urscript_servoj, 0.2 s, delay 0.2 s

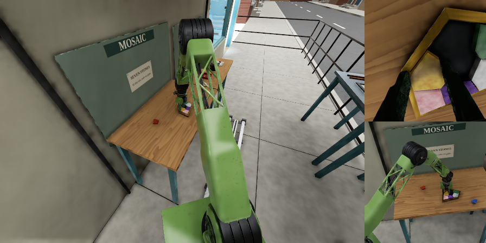R joints 3 50 97 0 33 -47, 908 -39 875, 0 0 -100, 70 -71 0, 45. Torso joints 685. Base. Head -14 44. Camera 20 175 1610, 70 -17 -70, -24 -97 0
servoj([0.0470, 0.8693, 1.6905, 0.0048, 0.5805, -0.8288])
rq_move(146)
set_torso([0.685])
set_base([0.000, 0.000, 0.0000])
set_head([-0.2432, 0.7689])

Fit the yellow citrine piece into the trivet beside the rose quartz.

servoj([0.0473, 0.8718, 1.6941, 0.0049, 0.5738, -0.8294])
rq_move(159)
set_base([0.000, 0.000, -0.0003])
set_head([-0.2443, 0.7690])
